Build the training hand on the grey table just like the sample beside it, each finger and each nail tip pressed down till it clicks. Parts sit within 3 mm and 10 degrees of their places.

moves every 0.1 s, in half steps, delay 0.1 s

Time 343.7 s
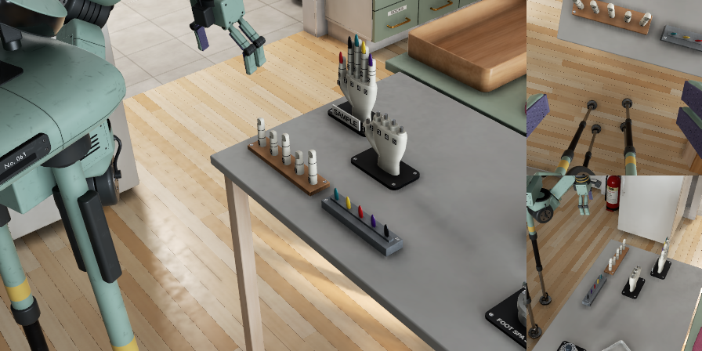C536 R470669579509599515576503435120e397652612

hold
B501497500
B502490500
B503481500
B505473500
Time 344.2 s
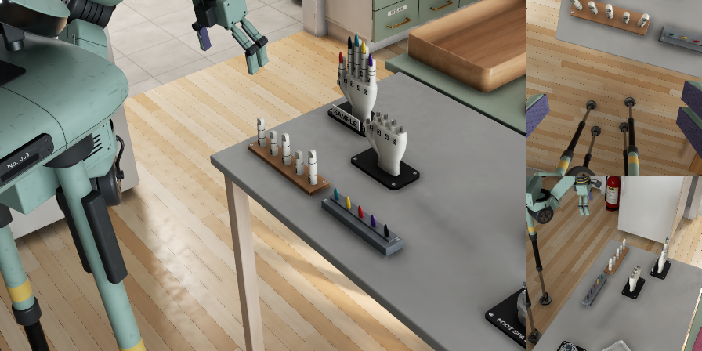C536 R472669578509599515576503435120e398652611

B506467500
B507465500
B507464501
B506469501
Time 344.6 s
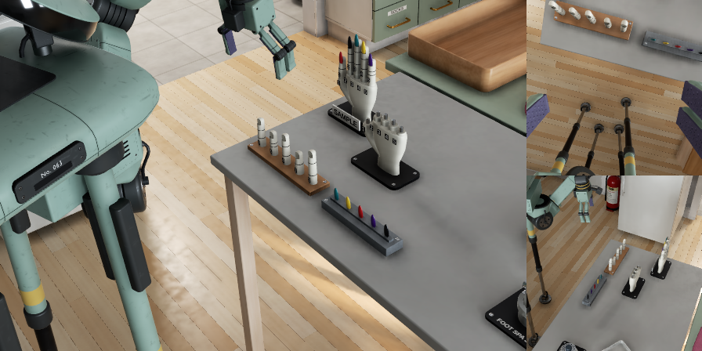C536 R485669572509599515576503435120e411652606

B505474500
B503483500
hold
hold
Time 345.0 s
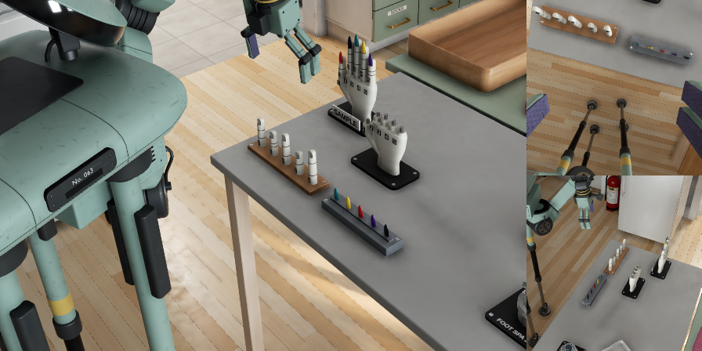C536 R495669567508599515576503435120e421652601

hold
hold
hold
hold
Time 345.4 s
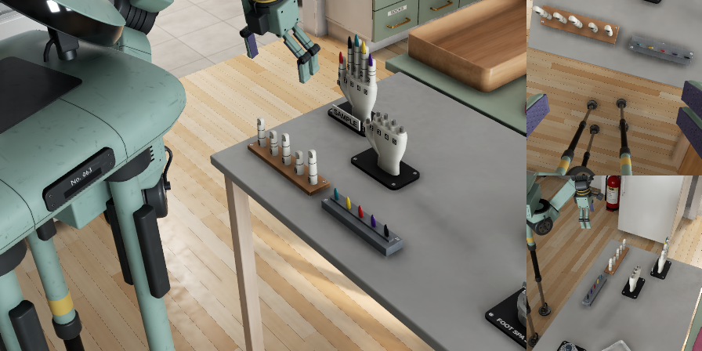C536 R494669568509599515576503435120e421652601

hold
R513500495497486499460
R531502490496470500460e530490493
R547506486496464500460e558496498
R558512482496464500460e571504500
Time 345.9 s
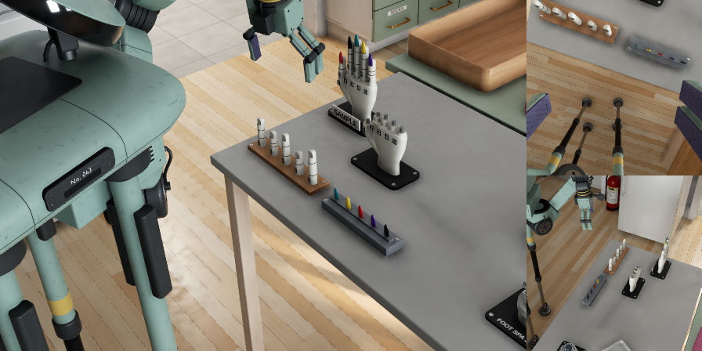C536 R497669567507599514582502443115e423650600

R566520480495464498460e572504497
R570530478495466498460e568506495
R568542479496466497460e561506494
R563552482496466497460e553510496
